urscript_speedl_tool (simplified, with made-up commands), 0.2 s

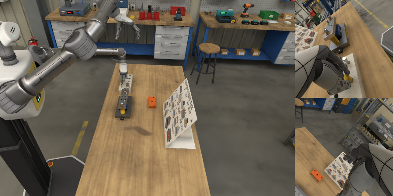R -107 458 1139, 0 100 0, 97 0 24, 104, tips 9 -10 133, 25 112 135, 7 113 135, -11 113 131. L -183 968 1436, 1 100 0, -23 0 97, 10, tips 16 -36 134, 26 -64 135, 7 -60 135, -11 -43 71. Base. Camera 1031, 2 63 78, 100 -3 0

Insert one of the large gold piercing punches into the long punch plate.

right: speedl(in_tool([0.000, 0.000, 0.000, 0.00, 0.00, 0.00]), a=5)
right: rq_move(0)
right: set_thumb([0.000, 0.000, 0.000])
right: set_index([0.000, 0.000, 0.000])
right: set_middle([0.000, 0.000, 0.000])
right: set_ring([0.000, 0.000, 0.000])
left: speedl(in_tool([0.002, 0.002, -0.042, 0.00, 0.00, 0.00]), a=5)
left: rq_move(255)
left: set_thumb([0.000, 0.000, 0.000])
left: set_index([-0.001, 0.005, -0.003])
left: set_middle([0.000, 0.000, 0.000])
left: set_ring([0.000, 0.000, -0.006])
set_base([0.000, 0.000, 0.00])
